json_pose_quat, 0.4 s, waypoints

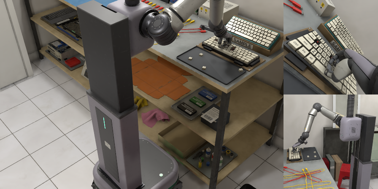R 538 -133 32, 0 0 -100, 100 -5 0, 0, tips 15 31 90, 15 47 92, 5 36 62, -8 34 56. Base. Camera -784 -1043 976, 50 60 -62, 75 -66 -4
{"arm": {"position": [0.538, -0.133, 0.032], "rotation": [0.000, -0.725, -0.689, 0.000], "gripper": 0.000, "thumb": [0.015, 0.031, 0.090], "index": [0.015, 0.047, 0.092], "middle": [0.005, 0.036, 0.062], "ring": [-0.008, 0.034, 0.056]}, "base": [0.000, 0.000, 0.000]}

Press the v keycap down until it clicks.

{"arm": {"position": [0.536, -0.132, 0.015], "thumb": [0.014, 0.031, 0.090], "middle": [0.006, 0.037, 0.063], "ring": [-0.008, 0.034, 0.055]}}
